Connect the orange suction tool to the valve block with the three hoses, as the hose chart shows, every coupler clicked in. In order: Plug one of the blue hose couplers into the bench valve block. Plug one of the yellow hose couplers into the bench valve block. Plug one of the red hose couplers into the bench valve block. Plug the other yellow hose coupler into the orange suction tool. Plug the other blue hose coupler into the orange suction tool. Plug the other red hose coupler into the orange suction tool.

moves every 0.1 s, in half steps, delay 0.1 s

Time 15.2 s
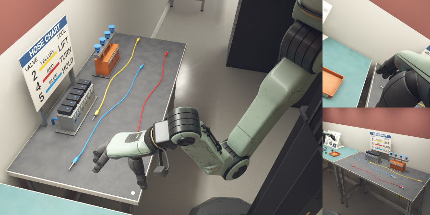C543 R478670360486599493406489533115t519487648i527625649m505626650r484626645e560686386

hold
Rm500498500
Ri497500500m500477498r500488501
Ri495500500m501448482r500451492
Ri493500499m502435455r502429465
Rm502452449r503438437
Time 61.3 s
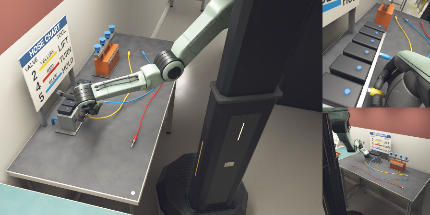C543 R423732474468595497530513594003t520540628i525569632m508555576r487552567e513665482

R540462490500496500500t500495500i500504499m500500501r500500501
R553468487501492501500t501492501i499509500m500499506r500498506
R553476487503484503500t502492501i499510500m500500507
R543486491503468506500t502496501i499507500m500500507r500499506
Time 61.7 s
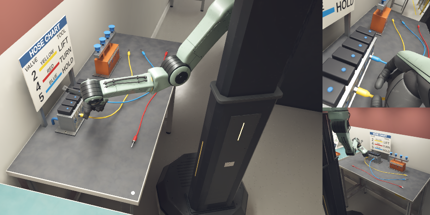C543 R431724472467594496527513595008t520536628i524573631m508554577r487551568e522672483

R537498493501454507500m500500507r500499507
R538502495502450509500m500499506r500499506
R543504493502450509500m500499505r500499505
R549508488502448509500
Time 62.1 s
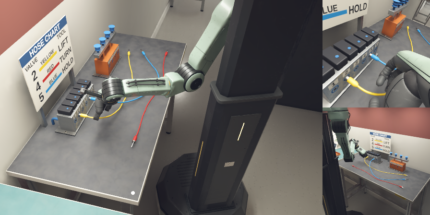C543 R440723470465593487496513599015t522532629i523580631m508553587r487549577e538684489

R553510487504448510500
R554510488504450510500
R553510487501450510500
R551508488500450508500
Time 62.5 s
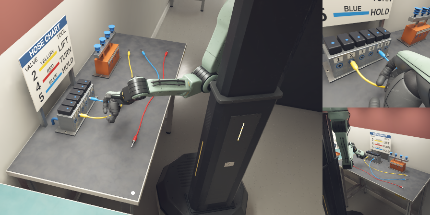C543 R451724466467591476458508590015t522532629i523580631m508553589r487549580e557692499

R550508489502450509500
R547510489502450509500
R542510489500450508500
R536510492500450508500
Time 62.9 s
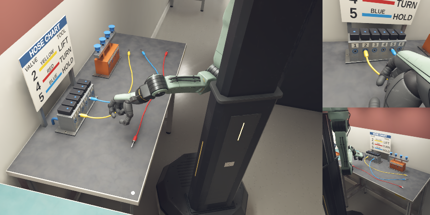C543 R462726463473590466426503567015t522532629i523580631m508553589r487549580e574695510

R534512493500452508500
R537514490501454507500
R543520488501464507500
R552532485498482504500
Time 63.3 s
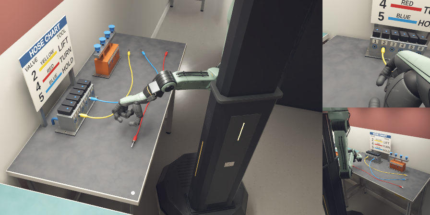C543 R471729461482589458407498536015t522532629i523580631m508553589r487549580e586695517

R552538485
R539534489
R522526494
R509514498
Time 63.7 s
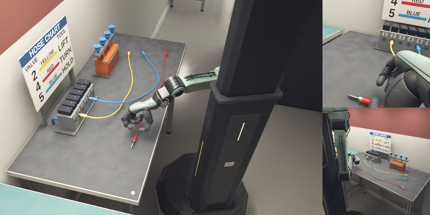C543 R481736458483588456404496528015t522532629i523580631m508553589r487549580e594694522

hold
R500500500
hold
R497504497501498499500
R492514491500496500500
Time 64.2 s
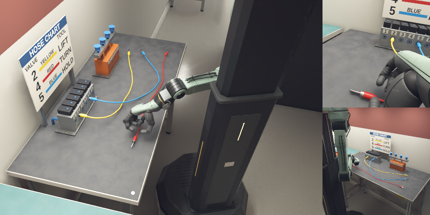C543 R482737457484588456404496528015t522532629i523580631m508553589r487549580e595694523

R489524488500494500500
R489530488500492500500
R493530490500494500500
R497526494
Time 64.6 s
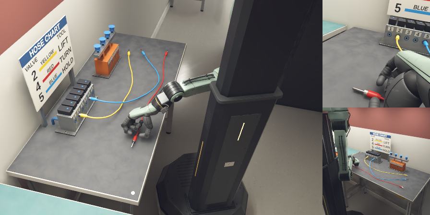C543 R480742455486589456403496524015t522532629i523580631m508553589r487549580e593694521

R499518499
hold
R501504501
hold
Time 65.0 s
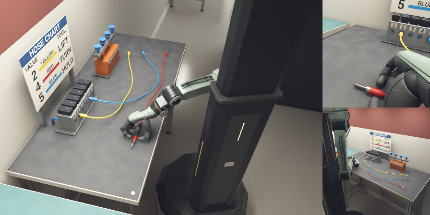C543 R480746454486589455403496523015t522532629i523580631m508553589r487549580e592694520

hold
Rt500503500i500497500
R500504500t500505500i500495500
Ri501495500
R500504500i500495500
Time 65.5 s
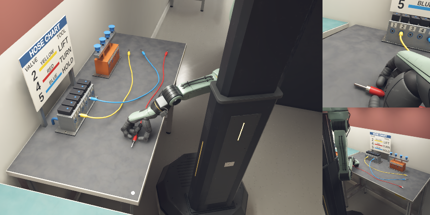C543 R480746454486589456403496523010t523535628i523577631m508553589r487549580e592694521

Ri500495500
Rt499501501i500495500
Rt499502501i501495500
Rt499503501i501494500
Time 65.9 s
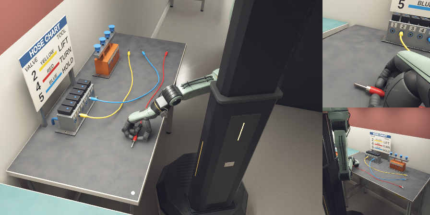C543 R480746454486588455403496523005t523538628i524571631m508553589r487549580e592694521

Rt499503500i501494500
Rt499501499i500497498
Rt501511494i502490493m500499497r500500498
Rt502520489i504482487m500499496r500500496
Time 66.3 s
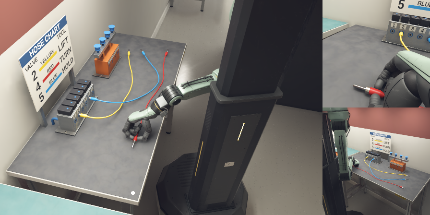C543 R480746454486588455403496523003t523538629i524568631m508553589r487549580e592694521

Rt503524487i505479485
Ri504480486m500500496r500500496
R500504500t502524488i505478486m500500496r500500497
Rm500500496r500500497
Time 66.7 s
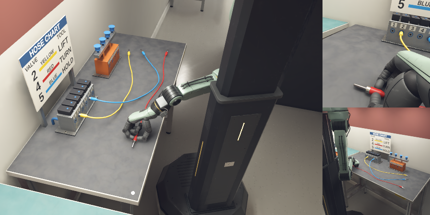C543 R480746454486589456403496523000t523540627i525567630m508552584r487549575e592694521

Rm500500496r500501497
hold
Rm500500496r500501497
hold
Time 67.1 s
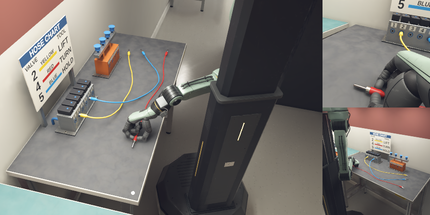C543 R480746454486589456403496523000t523541628i525567630m508552580r487550571e592694521

Rm500501497r500501497
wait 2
Rm500501499r500501499
R499496501
R499476501
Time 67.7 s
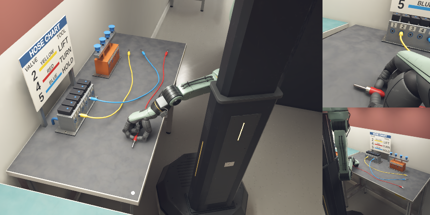C543 R480746454486589456403496523000t523541628i525567630m508553576r487551568e592694521

R497448503t503522487i505478485
R493422510t502518490i504482488m500500499r500501499
R487420515501506499500t502515493i503485491
R481444518509524495500t502517491i504482489
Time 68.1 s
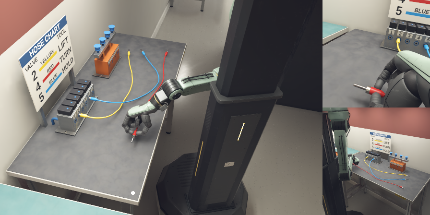C543 R479736455486589456403496523001t523541628i525567631m508554576r487552567e592694520

R475470520516540491500t503520489i504480487
R471484521517546489500t503522487i504478485r500499500
R468490524517546489500t503524486m500500501
R466492528519546491500
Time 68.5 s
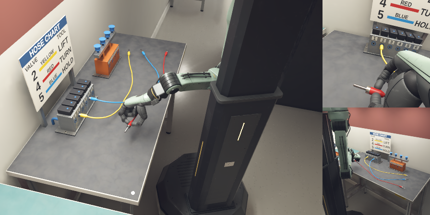C543 R474728460481593468412498547001t523541628i525567631m508554575r487552567e583695516

R466494531519546491500
R466496531517546489500
R463496531517548492500
R463496531517548498500
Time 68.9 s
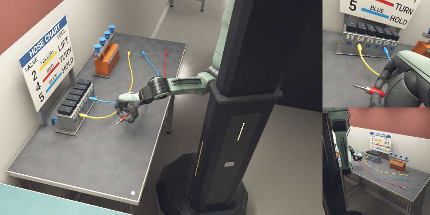C543 R467727468480597486432497574000t523541628i525567631m508554576r487552567e569695505

R466496531515548505500
R467496533514546512500
R469496531512546516500
R469498531513546518500
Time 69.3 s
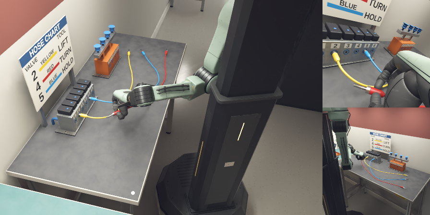C543 R459726476476597504463486592000t523541628i525567631m508554576r487552567e557692496

R468498530513546518500
R468500527512544516500
R469502526512542516500
R471504521511542515500
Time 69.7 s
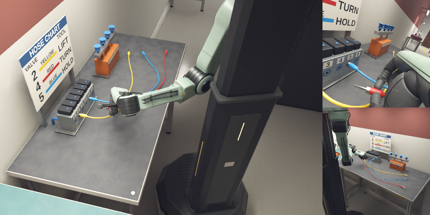C543 R452725483468592523499475597000t523541628i525567631m508554576r487552567e545687489

R468510518508534512500
R458522519504516507500
R455528522501504501500
R463526515
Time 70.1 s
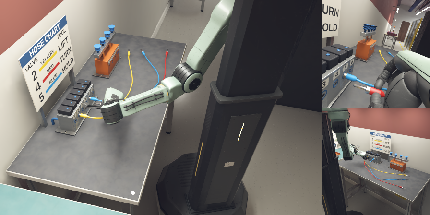C543 R444728489467587537525470592000t523541628i525567631m508554576r487552567e532679483

R474518507
R486508502
R493502501t504523487
Rt503519490i504482489m500500499r500501500
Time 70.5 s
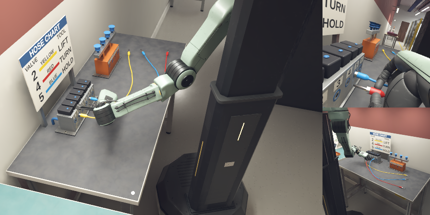C543 R437732491467587537525470592000t523541628i525567631m508554576r487552567e525675482

R499500501t503515492i503485491m500501498r500501498
Rt502510495i502489494r500501499
hold
Rm500500501r500500501
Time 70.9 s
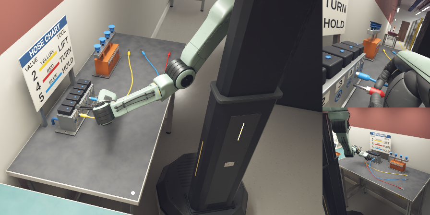C543 R437732491467587537525470592001t523541628i525567631m508555574r487552566e525674482

hold
hold
hold
R497498503
R494498505
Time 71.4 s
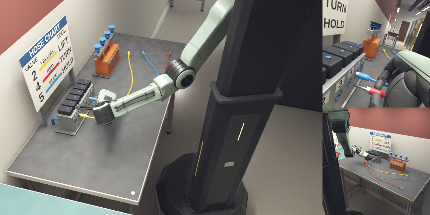C543 R437732491467587537525470592001t523540628i525567631m508555575r487553567e525675482

R491498505
R490500504
R489500502
R490500501
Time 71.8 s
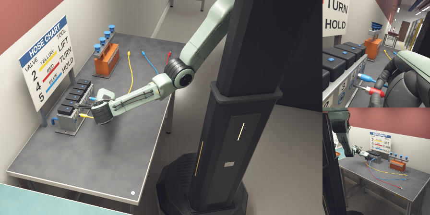C543 R435732492467587537525470592001t523540628i525567631m508555575r487553567e524673482

R490500501499502501500
R492500500500504503500
hold
hold
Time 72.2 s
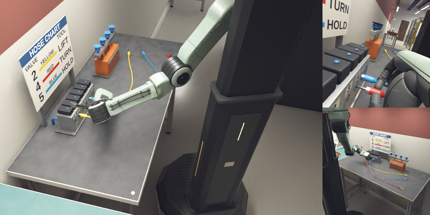C543 R433732493467587538526470592001t523540628i525567631m508555575r487553567e521671481

R500498500
hold
hold
R497500500
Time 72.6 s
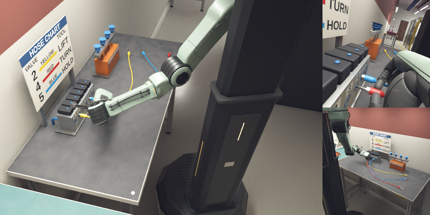C543 R433732493467586538527470592001t523540628i525567631m508555575r487553567e520671481

hold
R497500500
R497500500
R497500500
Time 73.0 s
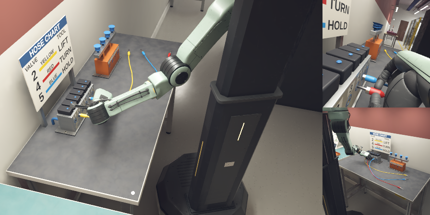C543 R432732493467586538527470592001t523540628i525567631m508555575r487553567e520670481

hold
R496500501t502512494m500499501r500499501
Rt503515493i503486492
R496500501t503517491i503484490
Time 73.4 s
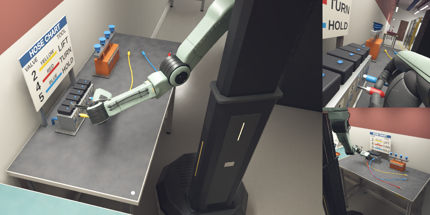C543 R432733493467586538527470592001t523540628i525567631m508554575r487552567e519670481

R493500501t503520490i504482489
R489500502t503522488i504480487
R484500504t504524486i504478484
R481500503i505478485
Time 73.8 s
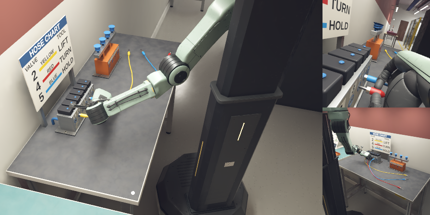C543 R431733493466586538527470592000t522541628i525567631m508554576r487552567e518669481

R481498503
R480498505
R476498506
R473498506t504523487i505477484
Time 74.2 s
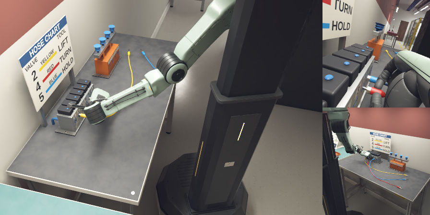C543 R429733493467586538527470592000t522541628i525567631m508554576r487552567e515666480

R471500507
R473498506
R474498505
hold
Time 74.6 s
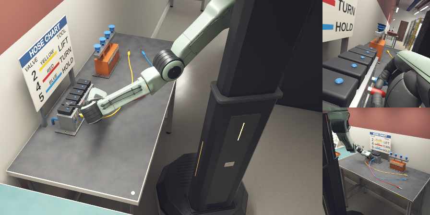C543 R426733494467586538527470592000t520542628i525568631m508554576r487552567e512662479

hold
R484500504
R491500502
R497500500
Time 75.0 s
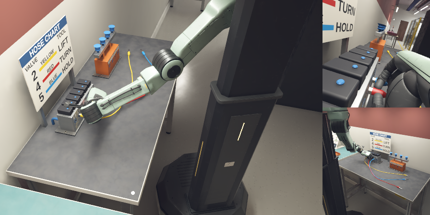C543 R426733494466586538527470592000t519542627i525568631m508554576r487552567e511662479

R503500500
R503500500
hold
Rt504519490i504480487m500500499r500501499
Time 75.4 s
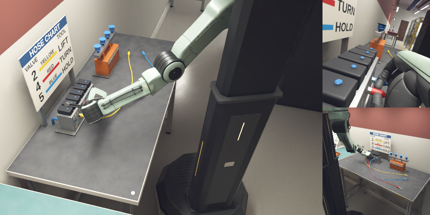C543 R426733494466586538527470592000t520541628i525567631m508554576r487552567e513664480

Rt503515492i503484490m500501498r500501498
Rt502510495i502489494
R503498500t501504498i501496498m500500501r500499500
R501496499t500499500i500500501r500499502
R501496499i500501500
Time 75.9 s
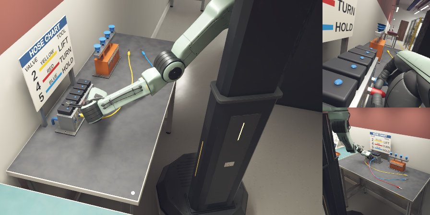C543 R426732494467586538527470592001t520541628i525567631m508555574r487552566e513664480

R501492499r500500501
R510478499t500499500i500501499
R520464501t500497500i499503500
R526462517t501494500i499509500m500499504r500498504
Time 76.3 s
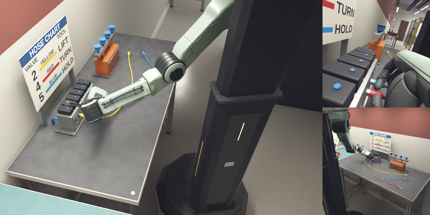C543 R427730494467586538527470592003t520539628i525569631m508554576r487552568e515666480

R527462532501498499500t501491500i498511499m500498508r500499506
R527464541503496497500t502494500m500498509r500499506
R523474549507484493500t501498500m500499508r500499507
R520484563515468486500i500501500m500500506r500499506
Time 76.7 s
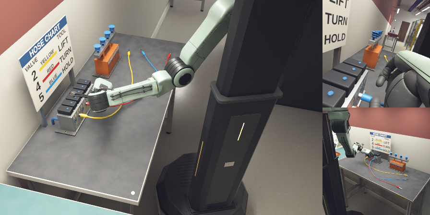C543 R433721499467587537524470592015t521531628i523579630m508552583r487550573e525676486

R520490587519462482500r500499505
R522492607519460482500
R525494619519460482500
R526494623521460484500
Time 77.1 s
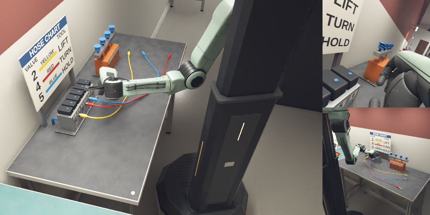C543 R437718517468587538495459591015t522532628i523580630m508552589r487549579e542687499

R526494623519458485500
R527492622519458485500
R526492614519460485500
R522496604519464485500m500500501
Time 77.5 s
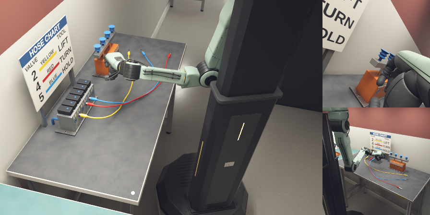C543 R443717544468586539462451578015t522532628i523580630m508552589r487549579e561694511

R519498594518466487500
R518498581515468489500
R517498574513472488500
R515498567512474489500
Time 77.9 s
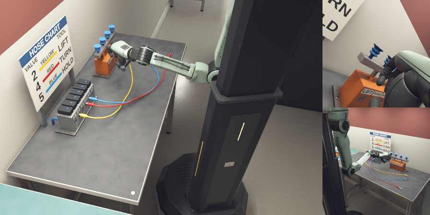C543 R447716564467586540437449558015t522532628i523580630m508552590r487549579e572695514

R513500559512476492500
R512502554512478492500
R510500553510478491500
R510500556509478489500
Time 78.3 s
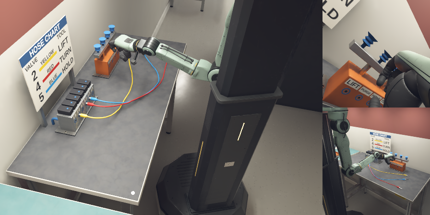C543 R450716578466585541423450541015t522532628i523580630m508552590r487549579e574695515

R511504563508480488500
R513506567505482487500
R514504571503482486500
R518510584502480479500
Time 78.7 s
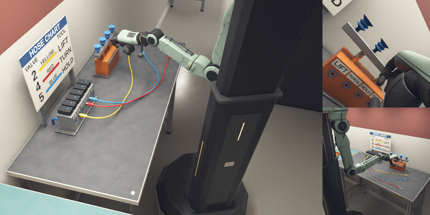C543 R452717591468586540414456525015t522532628i523580630m508552590r487549579e570695519

R517516598503476473500
R514524598503472468500
R514532590503470465500
R512532573503472465500
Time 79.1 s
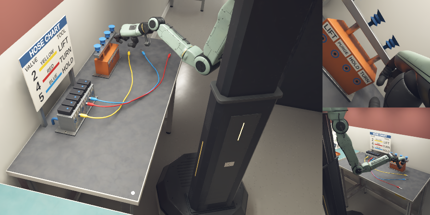C543 R456721611477590537404473507015t522532628i523580630m508552590r487549579e559691533

R509530554503474468500
R507534543502482479500
R507544537500492492500
R506544524
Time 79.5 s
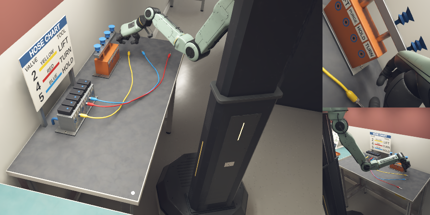C543 R459729625491593535401495488015t522532628i523580630m508552590r487549579e549684548

R504536507
R501520499
hold
hold
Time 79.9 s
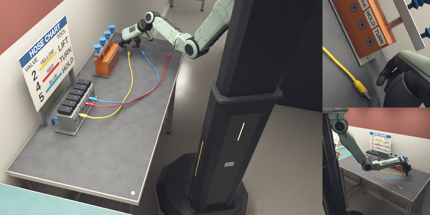C543 R460737628492593535401496487015t522532628i523580630m508552590r487549579e549684550

R500500500
R500502500i500499500
R499506490499502499500
R497514479494504497500t501505499i501494498m500500498r500500499
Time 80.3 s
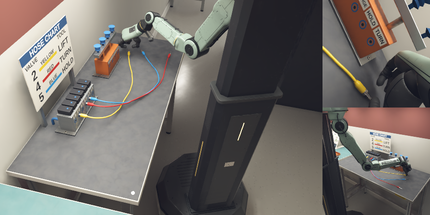C543 R460737628491593535401496487015t522532628i523580630m508552590r487549579e549684550

R497524473493504498500t500502500i500498500m500501500r500499500
R498532477494504500500t501503499i501497499m500500499
R498532486496502501500t500498501i500502501m500500501r500500501
R500524494t500500501
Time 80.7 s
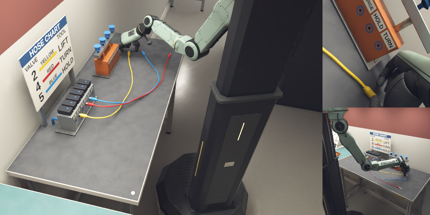C543 R459742623494595532401497490010t522535628i524577630m508552589r487548579e549685547

R507514499508500500500
R514504501521502502500
R516500496527504503500
R514502498531506501500
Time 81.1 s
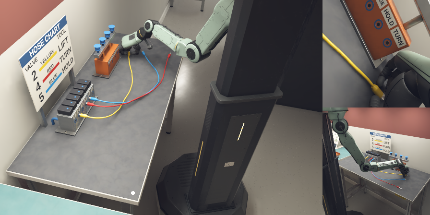C543 R461745622493592538400496491011t522535629i524578630m508552590r487549580e551687544

R508502500528508501500
R504502499521506502500t500499500
R503502500513504502500
R501502499506502500500
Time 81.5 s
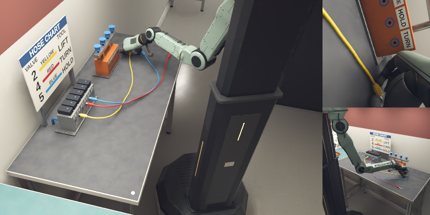C543 R463745623494583555400496495011t522535628i524578630m508552590r487549580e556690536

hold
Ri499500500
Rt500499501
Rt500500501i499499500
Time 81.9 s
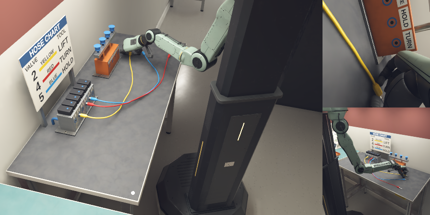C543 R463745623495582558400496496011t522535628i523578630m508552590r487549580e557691535

Rt500504500i500496500
Ri501495500
Ri501495500
Rt501502500i501495500
Ri500495500
